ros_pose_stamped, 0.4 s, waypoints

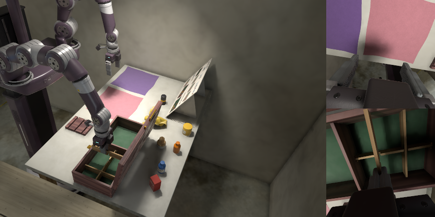R 527 -233 107, 1 0 -100, -1 -100 0, 5. L 302 269 211, 1 0 -100, -1 -100 0, 94. Base. Camera 958 -878 1060, -19 73 -66, 93 34 11
right_pose: {position: {x: 0.5265, y: -0.2330, z: 0.1071}, orientation: {x: -1.000, y: 0.003, z: -0.004, w: 0.002}}
right_gripper: {position: 0.0051}
left_pose: {position: {x: 0.3022, y: 0.2693, z: 0.2106}, orientation: {x: -1.000, y: 0.005, z: -0.004, w: 0.000}}
left_gripper: {position: 0.0940}
base: {forward: 0.0000, left: 0.0000, turn_left: 0.000}

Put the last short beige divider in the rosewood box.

right_pose: {position: {x: 0.5266, y: -0.2333, z: 0.0889}, orientation: {x: -1.000, y: 0.003, z: -0.003, w: 0.002}}
right_gripper: {position: 0.0001}
left_pose: {position: {x: 0.3023, y: 0.2692, z: 0.2105}, orientation: {x: -1.000, y: 0.005, z: -0.003, w: 0.000}}
